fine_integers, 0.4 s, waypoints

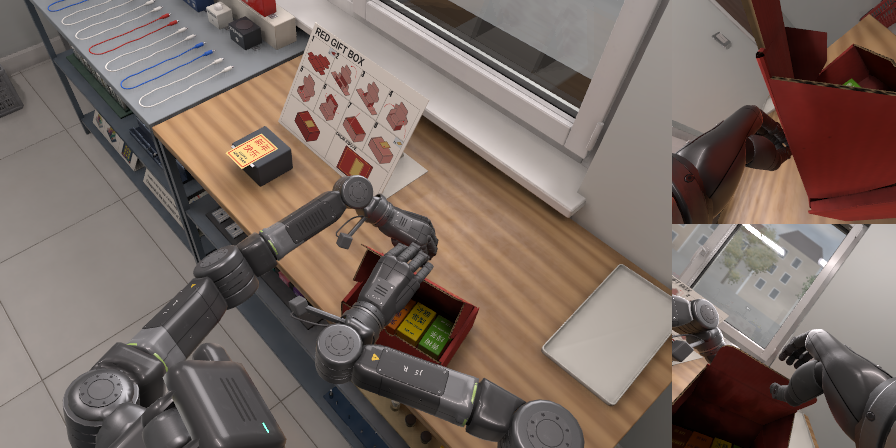R 519 8 281, 76 0 -64, 64 -1 76, 39, tips 15 20 125, 21 74 125, 4 75 125, -12 74 121, -27 76 109. L 676 42 97, 20 -28 -94, -12 94 -31, 0, tips 15 -42 123, 22 -52 126, 4 -50 125, -12 -51 122, -28 -53 109. Base. Camera -8 -229 1115, 51 37 -78, 58 -81 -1
51896,772,28092,17098,16980,7932,3911,1496,2018,12451,2120,7394,12541,378,7465,12539,-1229,7426,12149,-2706,7599,10915,67602,4177,9743,-2283,29232,-4452,0,1452,-4195,12333,2159,-5159,12560,359,-4988,12473,-1213,-5141,12161,-2779,-5289,10906,0,0,0

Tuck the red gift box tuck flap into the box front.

52801,926,26672,17109,16965,7912,2168,1615,3225,12254,2118,6512,12440,380,6806,12437,-1229,6800,12148,-2706,6957,10913,66455,4181,7677,-2194,29259,-4490,0,1559,-4450,12308,2120,-4877,12460,362,-4963,12461,-1213,-5134,12162,-2766,-5349,10906,6,2,1
